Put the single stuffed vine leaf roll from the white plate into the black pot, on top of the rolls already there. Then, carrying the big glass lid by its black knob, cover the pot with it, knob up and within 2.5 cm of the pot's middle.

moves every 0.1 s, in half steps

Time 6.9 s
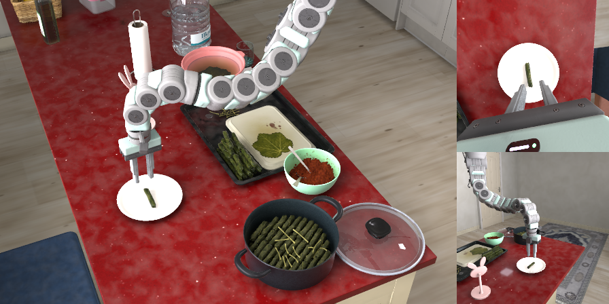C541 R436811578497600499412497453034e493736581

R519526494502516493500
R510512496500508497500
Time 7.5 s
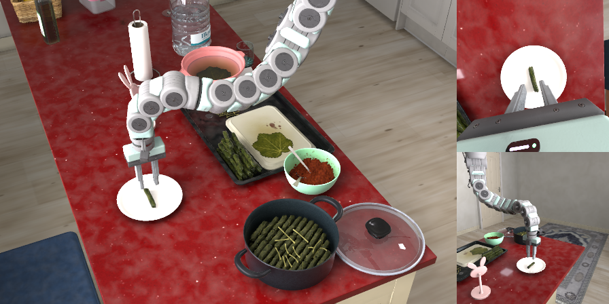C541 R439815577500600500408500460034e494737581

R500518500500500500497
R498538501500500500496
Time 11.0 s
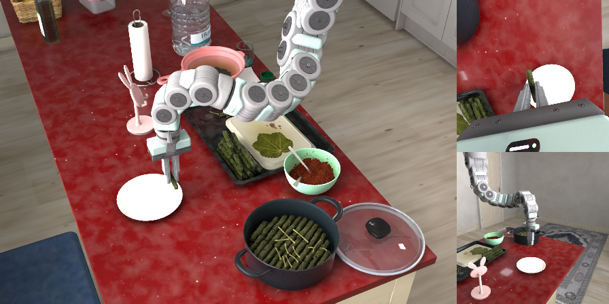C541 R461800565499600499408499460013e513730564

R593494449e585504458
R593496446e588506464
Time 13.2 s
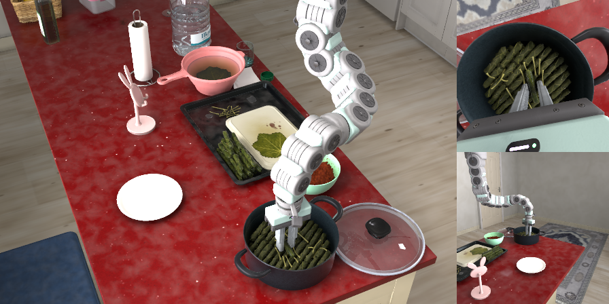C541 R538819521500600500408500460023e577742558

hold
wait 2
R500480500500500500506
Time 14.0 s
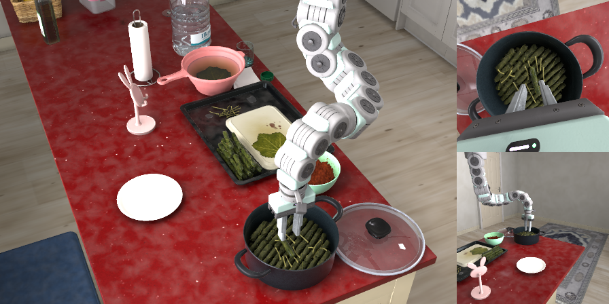C541 R541806521500600499409500459037e582736557

R582452522503498500525
R596474526503496500500
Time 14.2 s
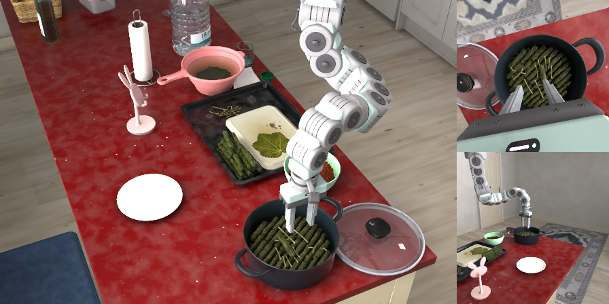C541 R549801524500600499409500459055e589733560

R600488527503496500514
R604498529503496500500
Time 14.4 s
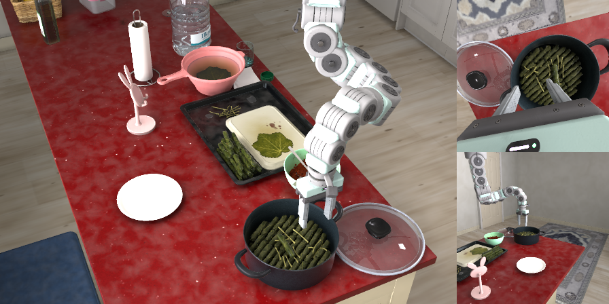C541 R560799526500600500410500457069e598731565

R603500527500496500507e567494559
R601502529500496500500e559498560
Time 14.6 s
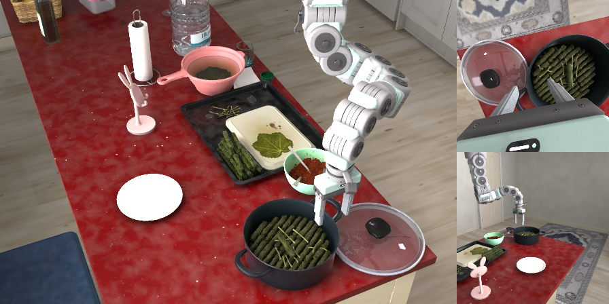C541 R571799529500600500410500456076e605730572

R601502529502496499508e552498558
R603500527502496499500e547502557
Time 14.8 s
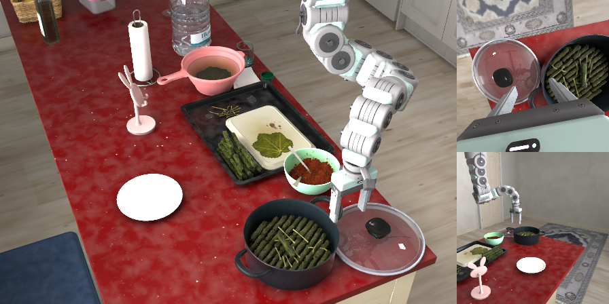C541 R582799532500600500411500455084e611729578

R600502527500496500506e540510555
R593512525500496500500e533510551
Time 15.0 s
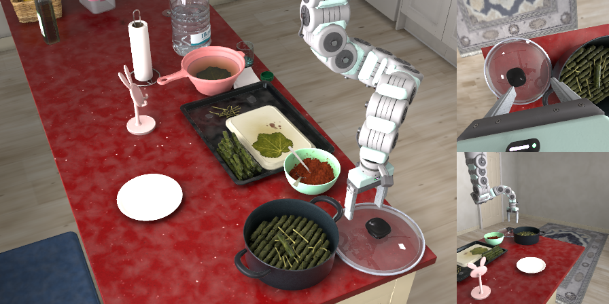C541 R593799535499600500411499454090e616730584

R581522520e524512543
R550528512500498497500e505522524
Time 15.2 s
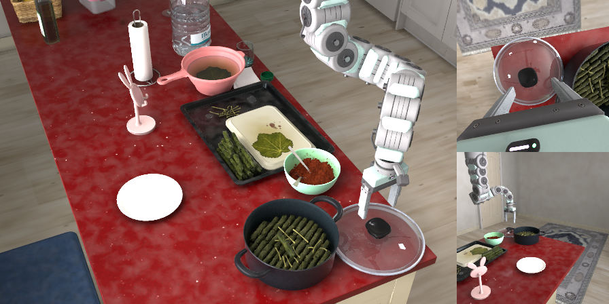C541 R600801537499600500412499453090e619732589

R521530506e494524511
R503522500
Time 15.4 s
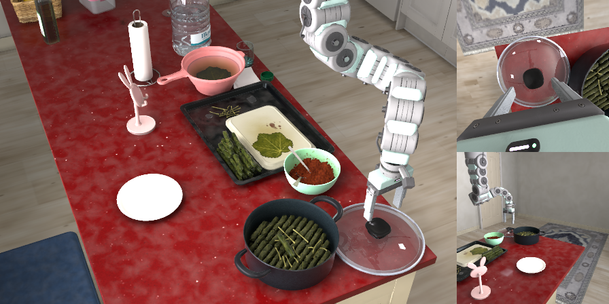C541 R604804538500600500412500452090e618734591

R502510499
hold
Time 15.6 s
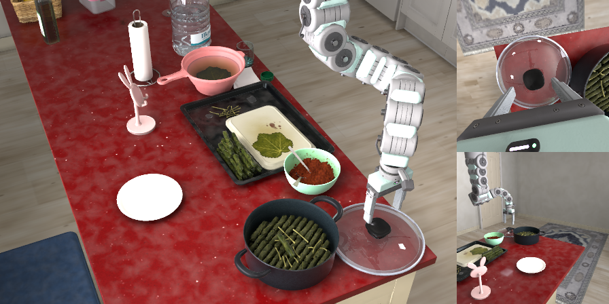C541 R605807538500600500412500452090e618735591

hold
hold
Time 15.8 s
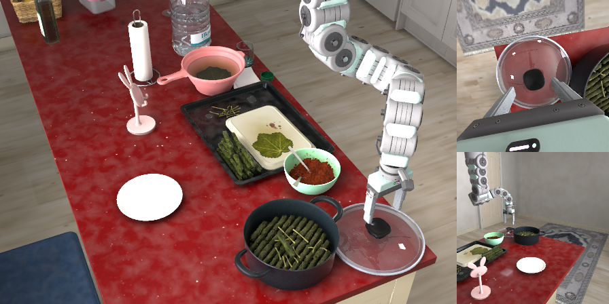C541 R605806538500600500412500452090e618735591

R498520501500496500495
R497542500500490500490
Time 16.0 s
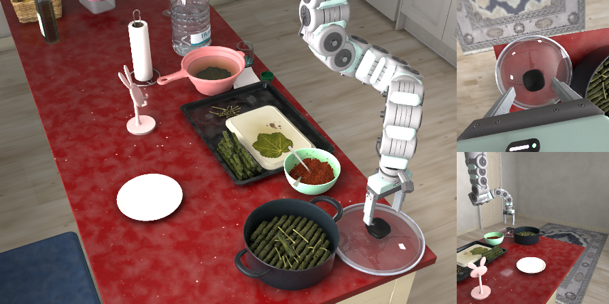C541 R605808538500600500413500451090e617736591

R496560498500490500500
R497566497498492501500e481542503
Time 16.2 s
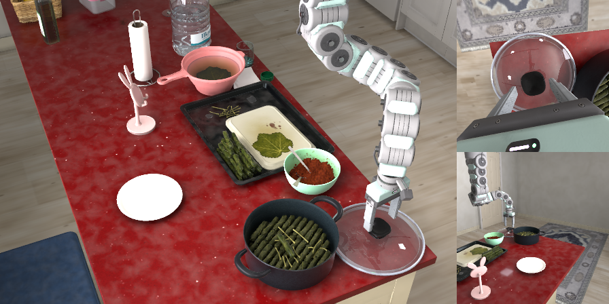C541 R604816538500600500415500447080e616739591

R500558500e484538506
R500540500e488526505
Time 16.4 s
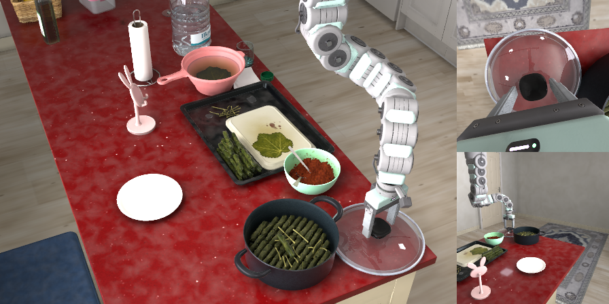C541 R604822538499600501416500446080e614743591

R500518497e494510502
R500506500
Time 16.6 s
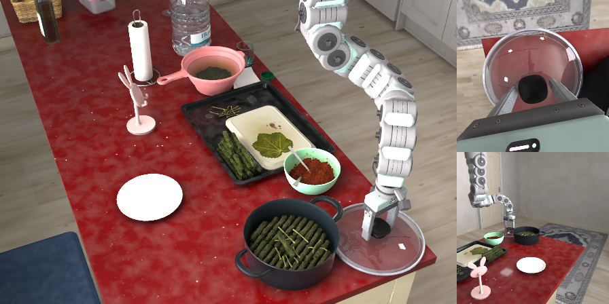C541 R604824538500600500416500446080e613745592

hold
R500500503500500500460
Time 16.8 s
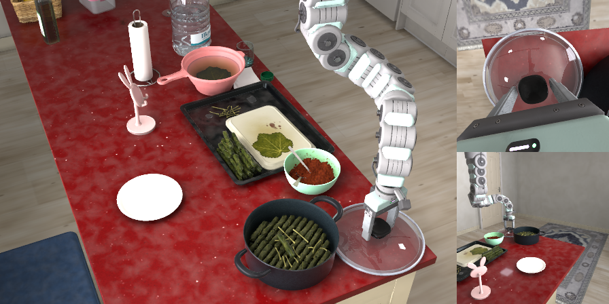C541 R604824538500600500416500446080e613745592

R498500501500500500460
R500500500500500500460
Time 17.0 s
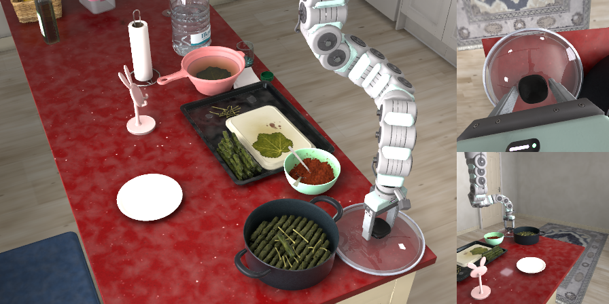C541 R604824538500600500416500446072e613745592

R500500500500500500460
R500500500502500499460
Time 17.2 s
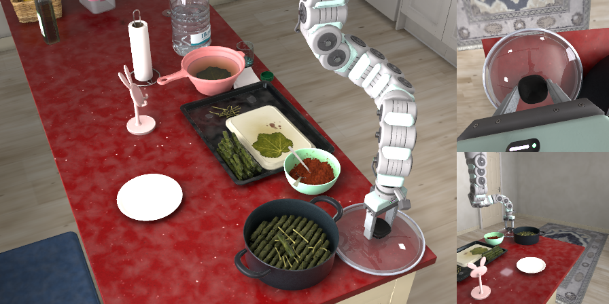C541 R604824538500600500416500446064e613745592

R500500500502500499490
R500500500500500500490
R500500500500500500490
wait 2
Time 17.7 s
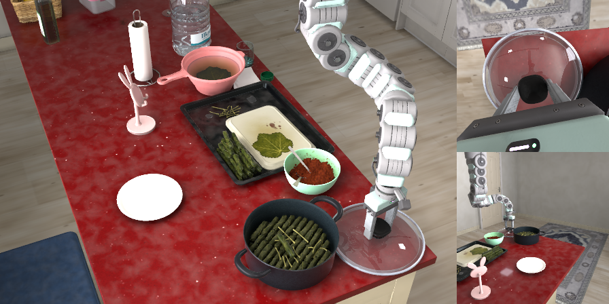C541 R604824538500600500416500446064e613745592

hold
hold
R504482499
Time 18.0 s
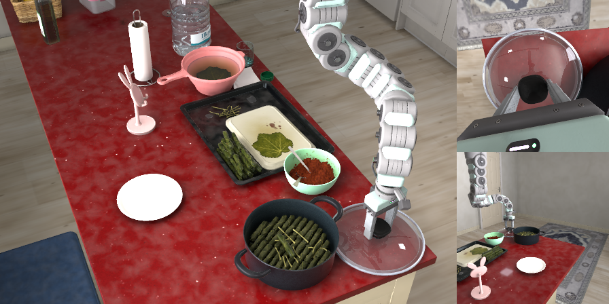C541 R604823538500600500416500446064e613745592

R513464497
R532456488
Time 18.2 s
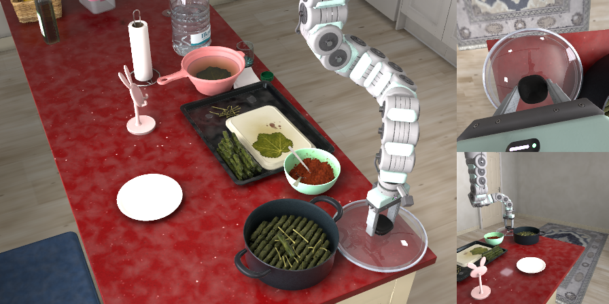C541 R606819538500600500416500446064e615743592

R551452482
R558448482
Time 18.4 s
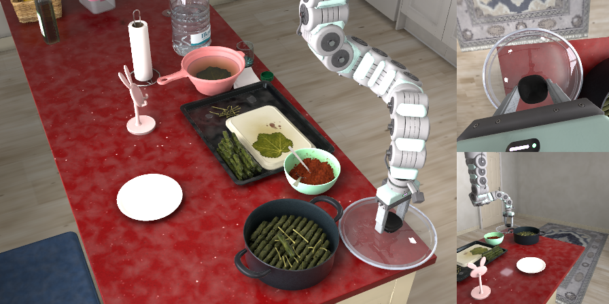C541 R612814536499600500416499446064e617740591

R552444484
R533434490
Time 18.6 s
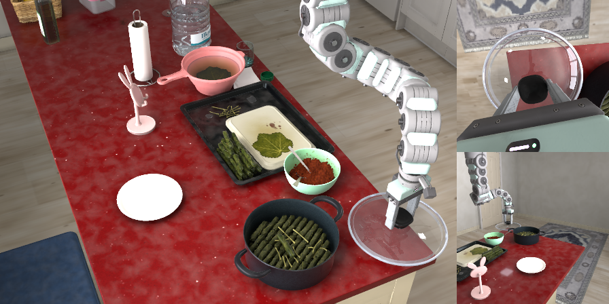C541 R616810535499600500416500446064e621736589

R513422491
R485424495
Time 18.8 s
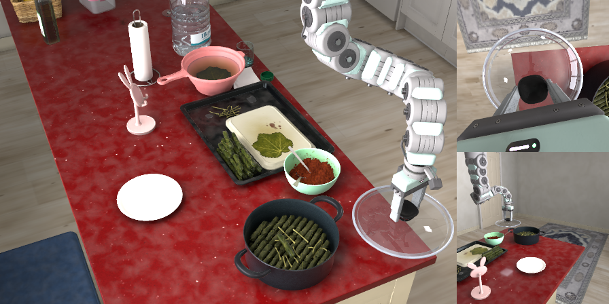C541 R618802534500600500416500446064e623732588

R458434488
R431460491
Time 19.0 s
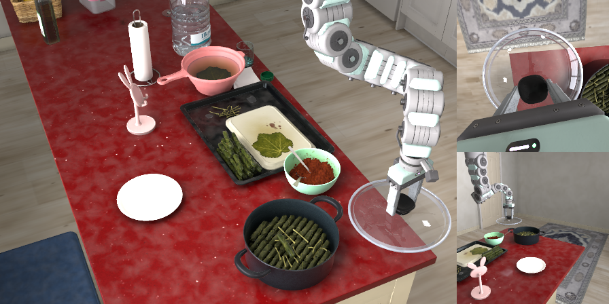C541 R613793533500600500416500446064e623728586

R414484489
R403494486
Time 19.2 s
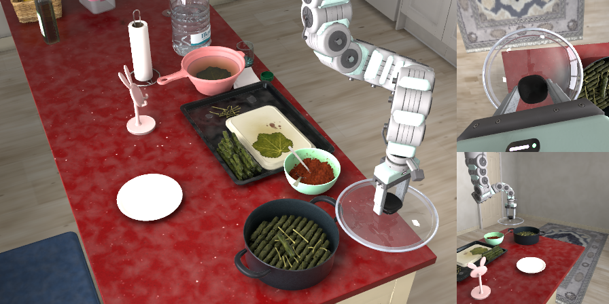C541 R603793532500600500416500446064e621726583

R405496484
R405498487
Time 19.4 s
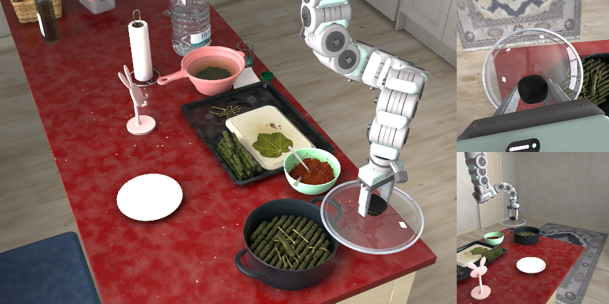C541 R593793530500600500416500446064e617726579

R402498487
R400496486
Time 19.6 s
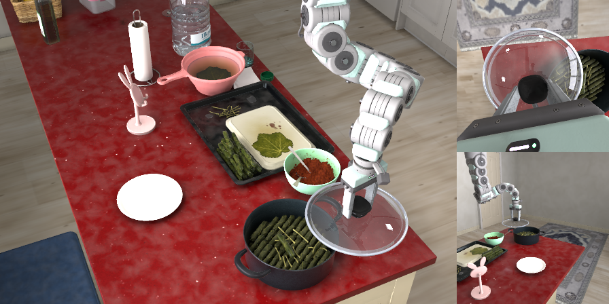C541 R582793529500600500416500446064e613726575

R402496484
R400496486
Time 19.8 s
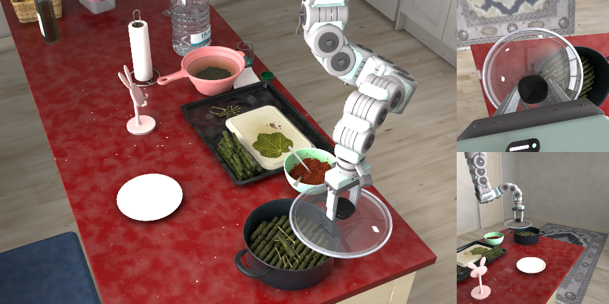C541 R571793527500600500416500446064e607726569

R399496487
R398494485
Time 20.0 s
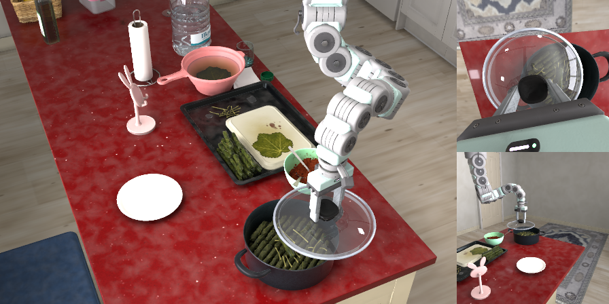C541 R560793526500600500416500446064e601726564

R398496485
R406504486
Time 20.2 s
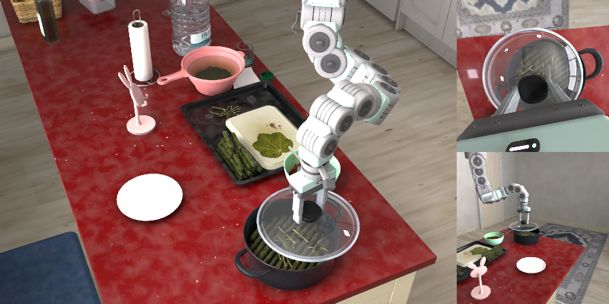C541 R552793525500600500416500446064e593727559

R424516489
R458526494
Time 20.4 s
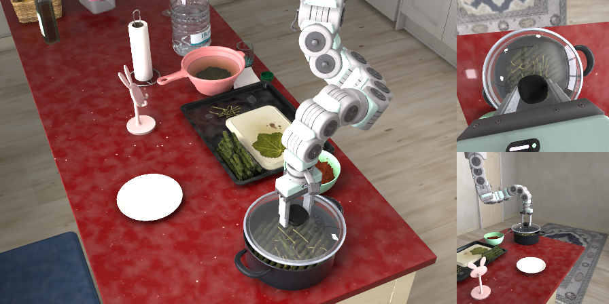C541 R542796524500600500416500446064e586728555

R486528496
R502524499
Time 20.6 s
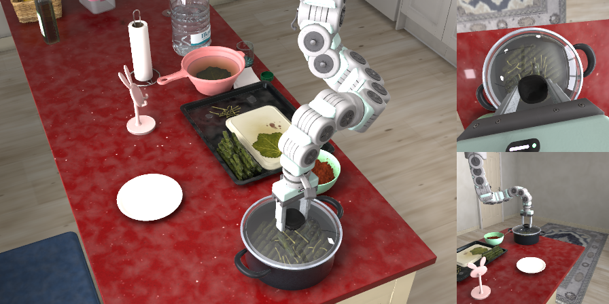C541 R541800523500600500416500446064e584730556

R502514499
R500504500
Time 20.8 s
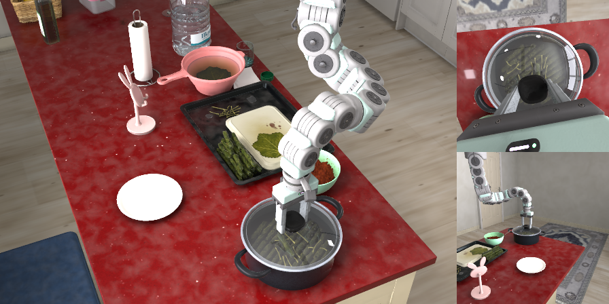C541 R541801523500600500416500446064e584731556

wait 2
R500502500500500500510
R500502500500500500508
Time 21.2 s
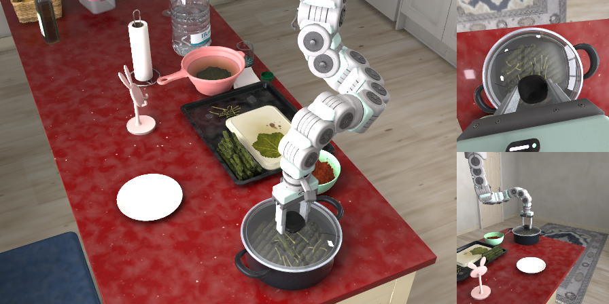C541 R541801523500600500416500446064e584731556

hold
hold
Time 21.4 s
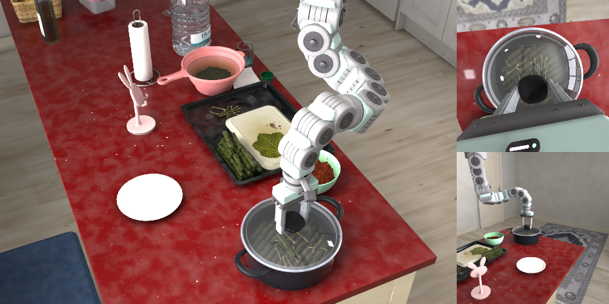C541 R541801523500600500416500446071e584732557

hold
hold
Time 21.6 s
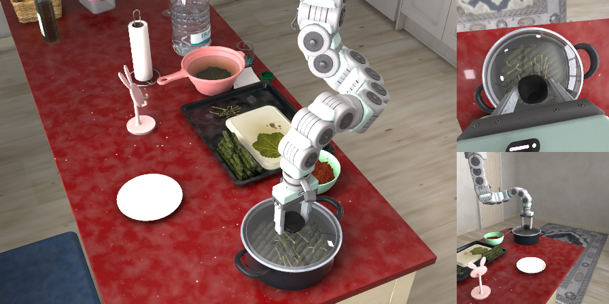C541 R541801523500600500416500446072e584732557

R500488500500500500511
R502472499497500500500
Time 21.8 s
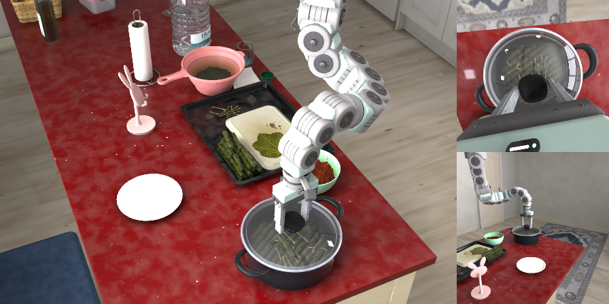C541 R541800523500600500416500446072e584731556

R500450497493500501520e515468495
R499428496489500502500e520456496
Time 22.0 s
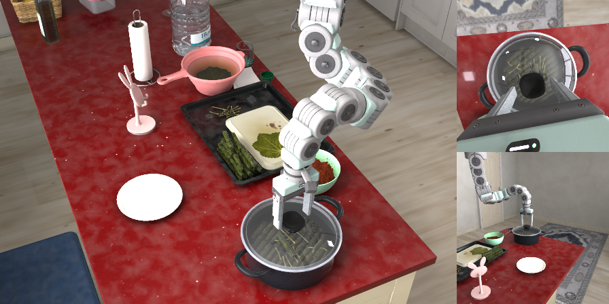C541 R541793523499600496416497446089e586728556

R499416496484500503510e524448498
R500414497484500503500e527442498
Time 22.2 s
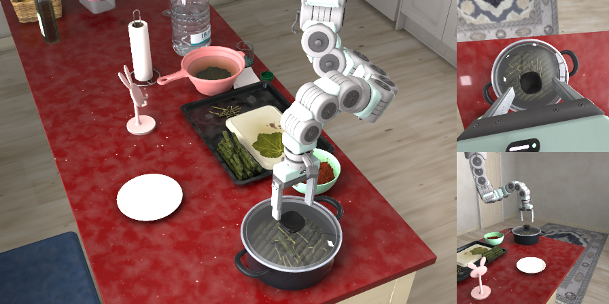C541 R541784523498599489416492446094e588722556

R503428497487500503500e524448495
R502452499491500502500e516464497
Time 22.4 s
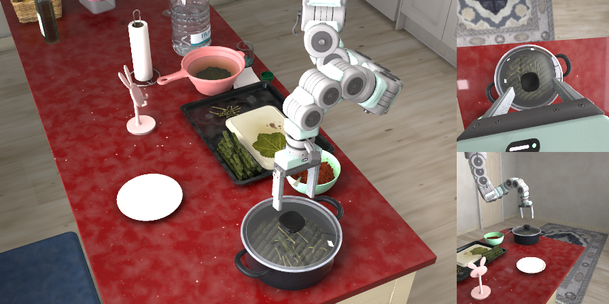C541 R541776522497599484416489447094e591716555

R502472499e509476495
R499486498
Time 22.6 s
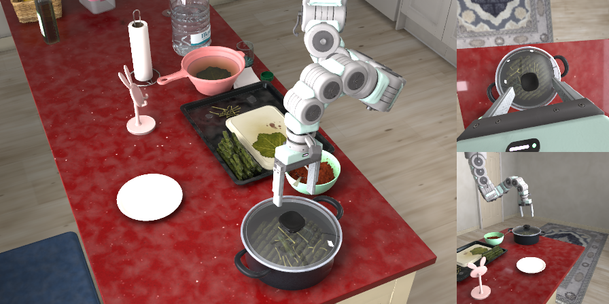C541 R541774522496598483416488447094e592714555

R500496500
hold
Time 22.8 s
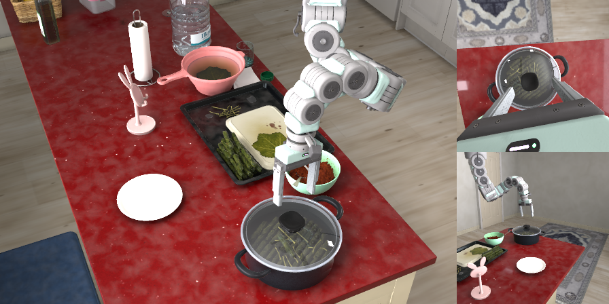C541 R541774522497599483416488447094e592713555

hold
hold
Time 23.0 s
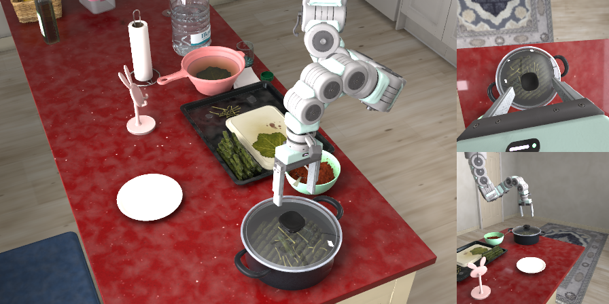C541 R541774522497599484416488447094e592713555

hold
hold
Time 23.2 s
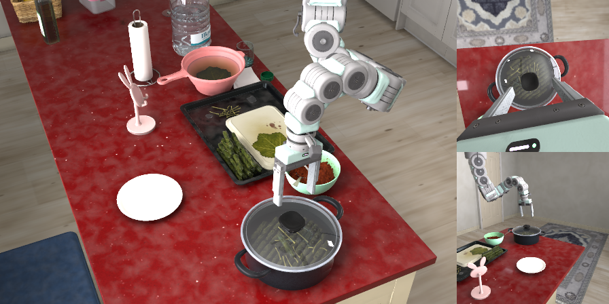C541 R541774522497599484416488447094e592713555

hold
hold
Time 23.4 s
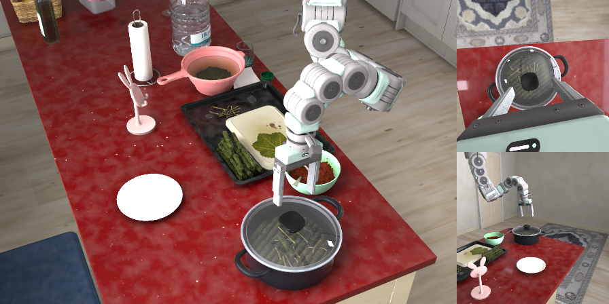C541 R541774522497599484416488447094e592713555

done
